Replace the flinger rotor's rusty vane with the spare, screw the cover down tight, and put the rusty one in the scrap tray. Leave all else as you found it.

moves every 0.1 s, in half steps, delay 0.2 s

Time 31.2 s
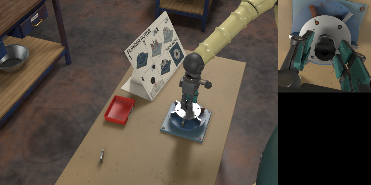C544 R546769509500600500436500423050e640661564

R501500497500606500500
R500498500502604499500e507448411
R500498500502604499500
R500500500500606500500e503456400
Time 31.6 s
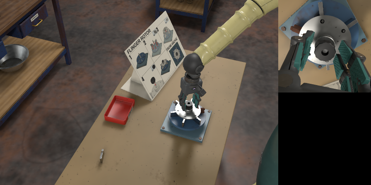C544 R546769509500600500400500493050e642649546

R502500499501606502500e501460396
R502500499502604499500
R499500498502598499500e493472394
R499500498501562502500
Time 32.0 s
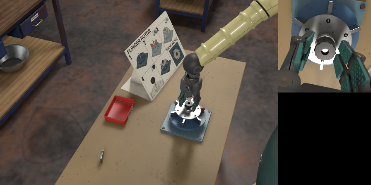C544 R547769509500600500426500567050e641640523

hold
R502500503500502500500
R500500500500498500460
R499498498500498500460
